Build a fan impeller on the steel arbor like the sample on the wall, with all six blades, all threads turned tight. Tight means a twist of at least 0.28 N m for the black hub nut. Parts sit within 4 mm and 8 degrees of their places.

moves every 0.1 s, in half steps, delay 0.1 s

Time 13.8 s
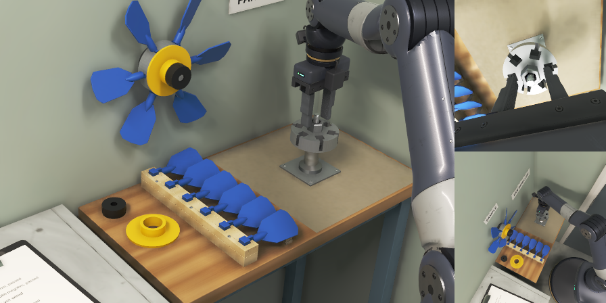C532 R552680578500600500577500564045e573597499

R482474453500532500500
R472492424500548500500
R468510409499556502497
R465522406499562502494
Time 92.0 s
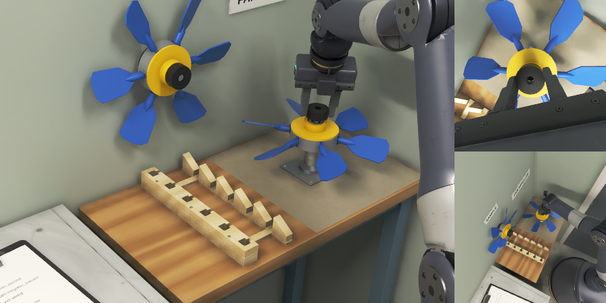C532 R552677578499596527600501499042e575587487

R500502500500500500500
R500504500
R501506498
R499506497
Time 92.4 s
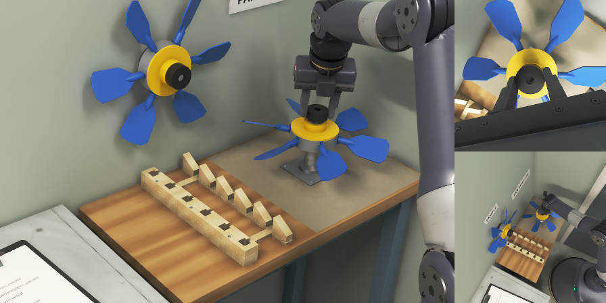C532 R552677578499596527600501499042e575587487

R499508497
R501510498
hold
R501508498
hold
R501506498
R500500500500500500500
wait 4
R500500500500500500513
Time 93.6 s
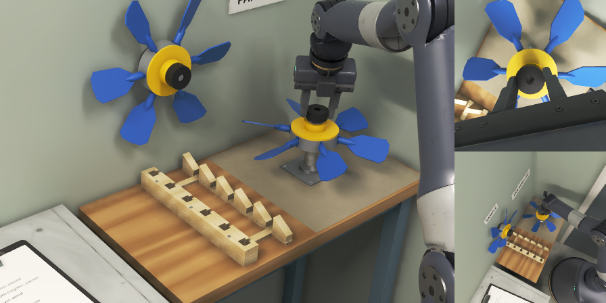C532 R552677578499596528600501499042e575587487

hold
hold
hold
hold
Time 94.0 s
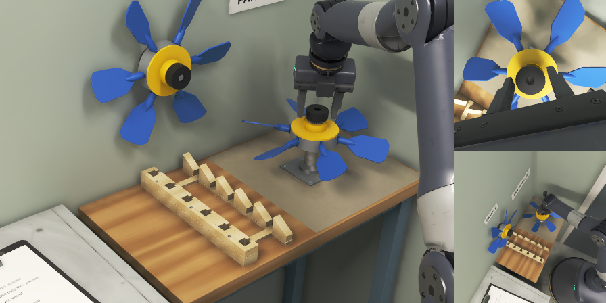C532 R552678578499596528600501499055e575587487

R501498498496482500500
R499500497490458498500
R499500497485434495500
R497500497483414495500
